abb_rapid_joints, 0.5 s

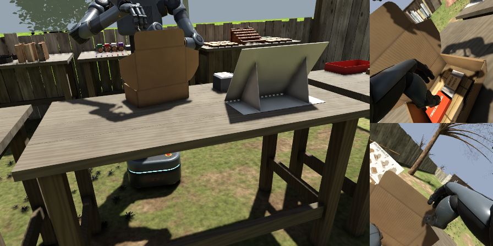R joints 50 32 -41 108 25 -65 41, 650 22 1201, 36 19 -91, 81 42 41, 29, tips 17 24 123, 26 70 124, 6 70 124, -15 71 121. L joints 25 29 -45 112 7 -81 54, 561 66 988, 5 0 -100, -100 7 -5, 44, tips 17 -16 123, 26 -77 124, 6 -77 124, -15 -78 121. Torso joints 765. Base. Camera 1875 62 1249, -91 10 -39, 13 99 -4
T_ROB_R: MoveAbsJ [50.1,32.5,-41.4,108.4,25.0,-65.2,40.9], vmax, fine, tool0;
T_ROB_R: g_MoveTo 29.0;
T_ROB_R: Set_thumb [16.5,24.3,123.4];
T_ROB_R: Set_index [25.6,69.6,124.5];
T_ROB_R: Set_middle [5.6,69.9,124.4];
T_ROB_R: Set_ring [-14.7,70.6,120.8];
T_ROB_L: MoveAbsJ [25.2,29.4,-45.3,112.1,7.2,-80.9,53.8], vmax, fine, tool0;
T_ROB_L: g_MoveTo 44.4;
T_ROB_L: Set_thumb [16.7,-15.7,123.4];
T_ROB_L: Set_index [26.3,-76.7,124.5];
T_ROB_L: Set_middle [5.6,-76.7,124.4];
T_ROB_L: Set_ring [-15.3,-77.6,121.2];
Set_torso [764.7];
Set_base [0.0,0.0,0.0];

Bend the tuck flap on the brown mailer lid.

T_ROB_R: MoveAbsJ [58.2,24.8,-43.9,98.6,22.0,-68.0,44.5], vmax, fine, tool0;
T_ROB_R: g_MoveTo 29.9;
T_ROB_R: Set_thumb [16.3,23.8,123.5];
T_ROB_R: Set_index [25.5,69.7,124.3];
T_ROB_R: Set_middle [5.6,69.7,124.2];
T_ROB_R: Set_ring [-15.1,70.9,120.8];
T_ROB_L: MoveAbsJ [17.2,54.3,-40.3,125.3,34.5,-57.5,15.2], vmax, fine, tool0;
T_ROB_L: g_MoveTo 38.7;
T_ROB_L: Set_thumb [16.8,-19.1,123.4];
T_ROB_L: Set_index [26.2,-74.1,124.3];
T_ROB_L: Set_middle [5.6,-74.8,124.2];
T_ROB_L: Set_ring [-15.6,-75.4,121.2];
